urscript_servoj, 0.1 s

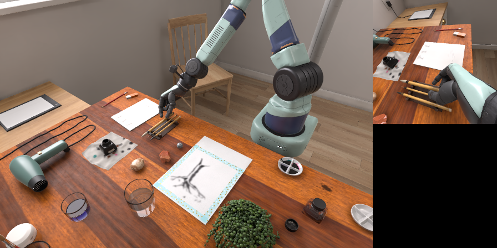R joints 115 43 48 121 10 -3 15, 266 -422 45, 67 23 -71, 0 -95 -31, 8, tips 15 31 124, 16 63 125, 6 43 74, -10 40 66, -22 39 60. Camera 776 118 601, -59 -49 -64, -62 79 -3
servoj([2.0151, 0.7458, 0.8389, 2.1193, 0.1788, -0.0605, 0.2692])
rq_move(235)
set_thumb([0.015, 0.031, 0.124])
set_index([0.016, 0.063, 0.125])
set_middle([0.006, 0.043, 0.074])
set_ring([-0.010, 0.040, 0.066])
set_little([-0.022, 0.039, 0.060])

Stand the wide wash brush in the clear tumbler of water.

servoj([1.9952, 0.7830, 0.8197, 2.1171, 0.1693, -0.0954, 0.2607])
set_thumb([0.015, 0.031, 0.125])
set_index([0.015, 0.063, 0.125])
set_little([-0.021, 0.039, 0.059])
